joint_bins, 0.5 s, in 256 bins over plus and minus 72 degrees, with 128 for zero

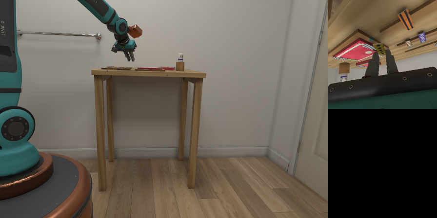R joints 15 0 116 19 23 -25, 748 -149 868, 67 -4 -74, 6 100 0, 17. Camera -444 -681 869, 94 25 -23, 26 -96 3

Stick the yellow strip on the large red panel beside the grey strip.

122 131 124 56 137 227 32
